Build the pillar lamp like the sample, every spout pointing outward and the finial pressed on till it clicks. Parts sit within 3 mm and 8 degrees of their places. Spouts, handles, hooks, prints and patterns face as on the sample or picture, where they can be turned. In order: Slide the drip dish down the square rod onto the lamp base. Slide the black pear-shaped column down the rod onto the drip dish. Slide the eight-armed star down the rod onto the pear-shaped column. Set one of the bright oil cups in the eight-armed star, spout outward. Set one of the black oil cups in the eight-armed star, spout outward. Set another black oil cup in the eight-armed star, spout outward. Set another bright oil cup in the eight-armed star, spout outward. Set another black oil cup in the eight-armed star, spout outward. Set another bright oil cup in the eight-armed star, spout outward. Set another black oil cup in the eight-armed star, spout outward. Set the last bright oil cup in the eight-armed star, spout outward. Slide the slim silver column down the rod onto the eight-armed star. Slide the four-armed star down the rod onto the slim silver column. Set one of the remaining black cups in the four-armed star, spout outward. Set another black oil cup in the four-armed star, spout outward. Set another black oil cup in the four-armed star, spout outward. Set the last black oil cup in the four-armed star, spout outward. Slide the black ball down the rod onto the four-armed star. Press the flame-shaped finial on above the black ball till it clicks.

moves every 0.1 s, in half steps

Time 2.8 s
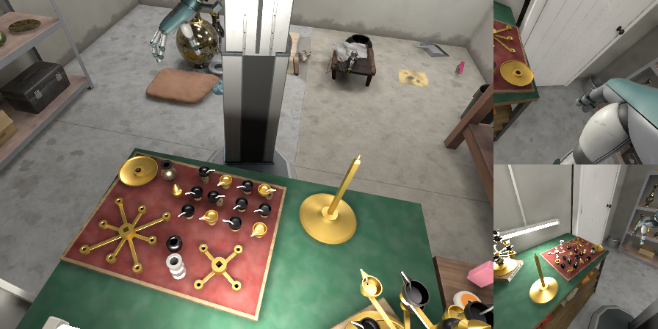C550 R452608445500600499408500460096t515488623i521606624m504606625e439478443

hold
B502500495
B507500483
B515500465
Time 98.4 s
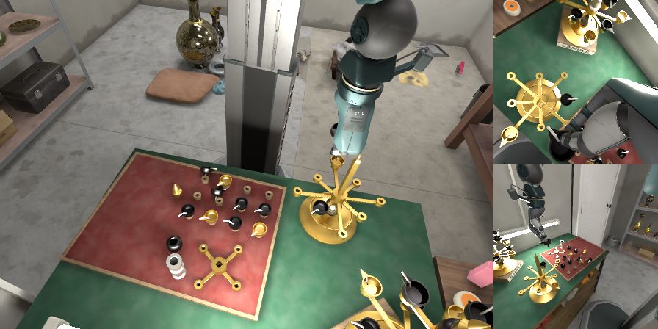C550 R552596349503580560496560420000t515537624i517552626m507543570e530462384

R606490511500422500500
R605524514500422500500
R591562517500430500500
R571594514500446500500
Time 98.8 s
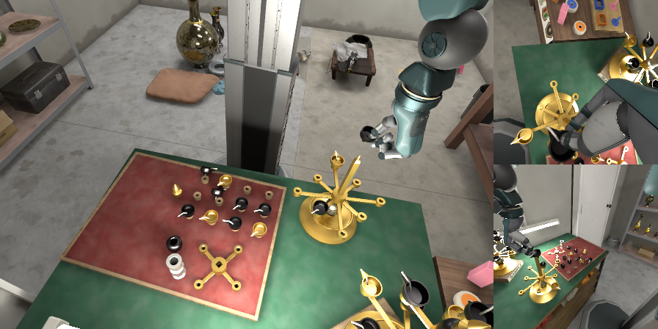C550 R569600351475580555533561427000t515537624i517552626m507543570e544469387

R553616513498460499500
R543626511498466499500
R536620512498472499500
R529610509498478499500
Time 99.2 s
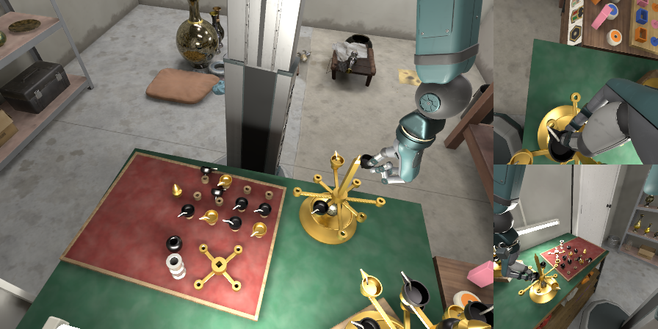C550 R580626354460579546552561440000t515537624i517552626m507543570e553492386

R519586506498486499500
R508560502498494499500
R500534500
hold
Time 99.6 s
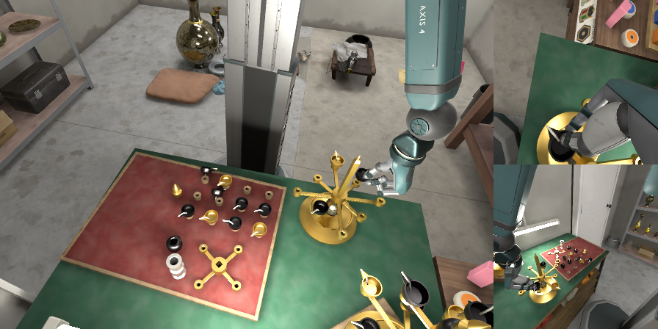C550 R582638354458580544555560442000t515537624i517552626m507543570e555506387

hold
R498500499
R498500499500500500500
R498502499500498500500
R498508499500496500500
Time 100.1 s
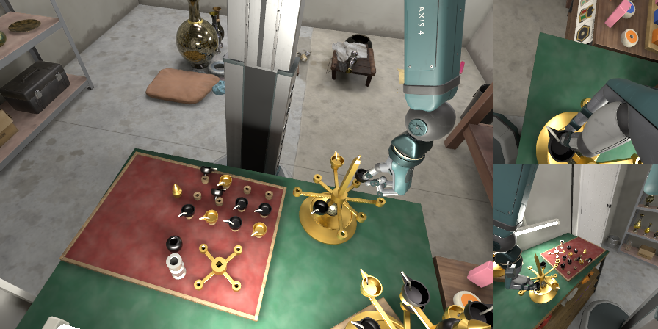C550 R581638354458580543555560442000t515537624i517552626m507543570e555506387

R498512499500496500500
R498514499500496500500
R500512500500496500500
R499512504500496500500
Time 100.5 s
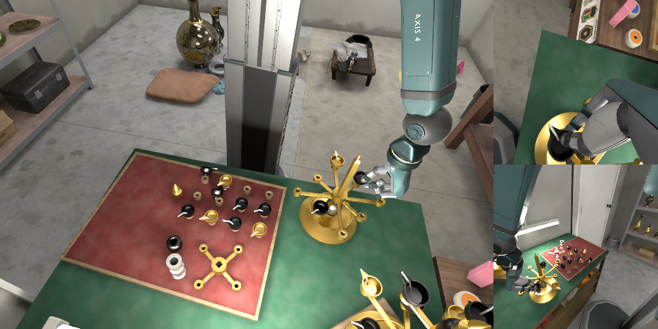C550 R581640354457580542557560444000t515537624i517552626m507543570e555509387

R499510504500496500500
hold
hold
hold
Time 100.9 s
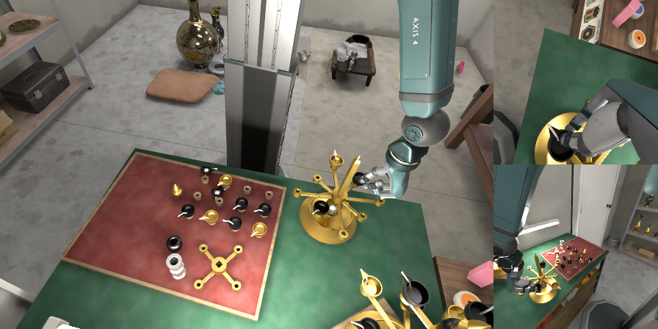C550 R581642354456580541558560445000t515537624i517552626m507543570e555510387

hold
R500500500500496500500
R501500503500490500500
R501502503500488500500
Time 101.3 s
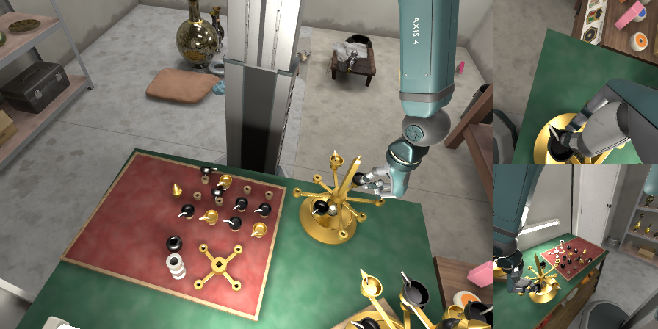C550 R581642354455580540560560448000t515537624i517552626m507543570e555510387

R501502503500488500500
hold
hold
Rt500503500
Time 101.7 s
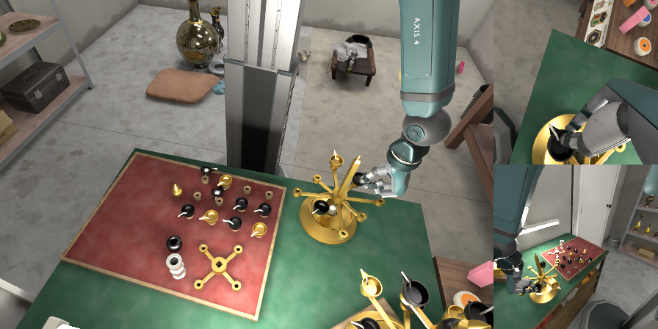C550 R581642355453580538562560450000t515537624i517552626m507543570e555510387

Rt500501500
Rt500499500
Rt500497500i499504501
Rt500495499i499506501
